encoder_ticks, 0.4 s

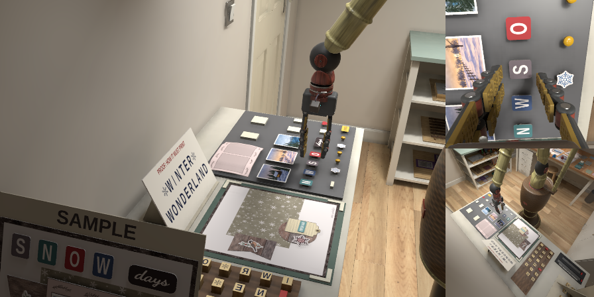R joints 10 13 39 98 0 30 80, 519 -85 66, -1 0 -100, -100 1 1, 45. Torso joints 231. Base. Camera 415 1258 729, 24 -86 -45, -96 -29 4
2161,2201,2487,3166,2051,2389,2963,45,231,0,0,2048

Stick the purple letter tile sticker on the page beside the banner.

2165,2202,2489,3165,2043,2386,2967,45,231,0,0,2048
